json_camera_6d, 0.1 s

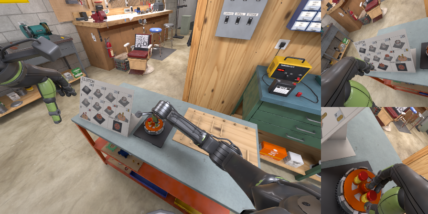R -25 89 709, 0 74 67, -18 -66 73, 26, tips 16 27 125, 24 67 126, 6 67 126, -10 42 57, -22 42 51. L -277 -8 350, 1 74 67, 22 65 -72, 96, tips 15 12 123, 21 -106 124, 4 -106 125, -13 -107 122, -28 -104 102. Base. Camera 657, 0 -74 -67
{"right": {"position": [-0.025, 0.089, 0.709], "rotation": [-0.984, 0.120, -0.130, -0.177, -0.663, 0.728], "gripper": 0.026, "thumb": [0.016, 0.027, 0.125], "index": [0.024, 0.067, 0.126], "middle": [0.006, 0.067, 0.126], "ring": [-0.010, 0.042, 0.057], "little": [-0.022, 0.042, 0.051]}, "left": {"position": [-0.277, -0.008, 0.350], "rotation": [0.975, -0.154, 0.162, 0.223, 0.654, -0.723], "gripper": 0.096, "thumb": [0.015, 0.012, 0.123], "index": [0.021, -0.106, 0.124], "middle": [0.004, -0.106, 0.125], "ring": [-0.013, -0.107, 0.122], "little": [-0.028, -0.104, 0.102]}, "base": [0.000, 0.000, 0.000]}

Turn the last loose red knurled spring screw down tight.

{"right": {"position": [-0.025, 0.088, 0.709], "rotation": [-0.804, 0.398, -0.441, -0.594, -0.542, 0.595], "gripper": 0.024, "thumb": [0.015, 0.027, 0.125], "index": [0.023, 0.066, 0.126], "middle": [0.006, 0.066, 0.126], "ring": [-0.010, 0.040, 0.062], "little": [-0.022, 0.040, 0.056]}, "left": {"position": [-0.277, -0.009, 0.350], "rotation": [0.975, -0.153, 0.162, 0.223, 0.655, -0.722], "gripper": 0.096, "thumb": [0.015, 0.012, 0.123], "index": [0.021, -0.106, 0.124], "middle": [0.004, -0.106, 0.125], "ring": [-0.013, -0.107, 0.122], "little": [-0.028, -0.104, 0.102]}, "base": [0.000, 0.000, 0.000]}
